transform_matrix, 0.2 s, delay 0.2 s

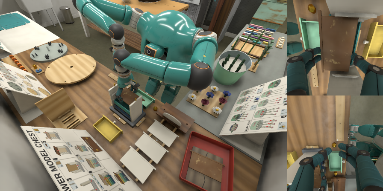R 324 -93 151, 0 1 -100, -100 -3 0, 17, tips 0 -18 146, 12 16 147, -12 17 146. L 422 47 122, -3 0 -100, 100 1 -3, 74, tips 0 48 145, 12 -43 146, -12 -43 146. Base. Camera 728 418 668, -50 -42 -76, -66 75 1
right matrix: 0.032 -0.999 -0.001 0.324 -0.999 -0.032 0.015 -0.093 -0.015 0.001 -1.000 0.151; gripper: 0.017; thumb: 0.000 -0.018 0.146; index: 0.012 0.016 0.147; middle: -0.012 0.017 0.146
left matrix: -0.008 1.000 -0.026 0.422 1.000 0.008 -0.002 0.047 -0.002 -0.026 -1.000 0.122; gripper: 0.074; thumb: 0.000 0.048 0.145; index: 0.012 -0.043 0.146; middle: -0.012 -0.043 0.146
base: 0.000 0.000 0.000

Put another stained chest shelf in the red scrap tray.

left matrix: -0.008 1.000 -0.027 0.347 1.000 0.008 -0.002 0.045 -0.002 -0.027 -1.000 0.124; gripper: 0.059; thumb: 0.000 0.036 0.144; index: 0.012 -0.033 0.146; middle: -0.012 -0.033 0.146
